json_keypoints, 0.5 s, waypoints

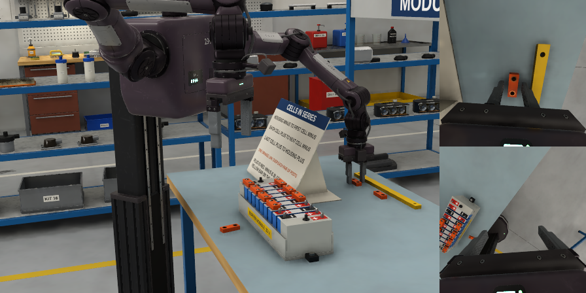R 455 -377 365, 0 0 -100, 0 -100 0, 110. L 418 511 16, 0 0 -100, 71 71 0, 38. Base. Camera 1059 -1394 638, -51 82 -24, 85 52 -3
{"right": {"points": [455.7, -377.3, 485.3, 455.4, -312.5, 365.2, 455.3, -442.5, 365.4]}, "left": {"points": [418.6, 510.6, 136.5, 438.8, 531.3, 16.5, 398.0, 490.4, 16.4]}, "base": [0.0, 0.0, 0.000]}

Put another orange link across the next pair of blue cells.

{"right": {"points": [455.2, -377.3, 485.5, 454.9, -312.4, 365.4, 454.9, -442.4, 365.6]}, "left": {"points": [417.6, 510.7, 132.7, 424.9, 518.2, 12.8, 410.7, 504.0, 12.7]}, "base": [0.0, -0.1, 0.000]}
